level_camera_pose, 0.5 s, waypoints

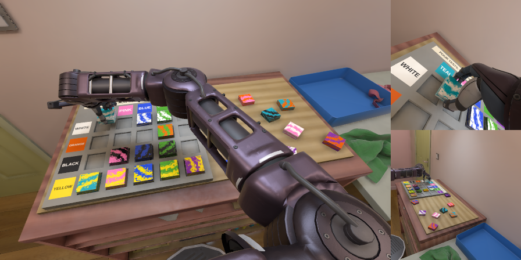R -307 420 427, 1 100 -1, -18 1 98, 47, tips 14 9 105, 20 68 105, 5 68 105, -9 35 47, -18 35 42. Base. Head -31 50. Camera 1374, 0 76 65, 100 0 0
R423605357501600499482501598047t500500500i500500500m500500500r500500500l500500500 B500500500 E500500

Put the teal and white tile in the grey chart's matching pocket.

R416609355500600500482500598032t500519497i499490499m500490498r500501500
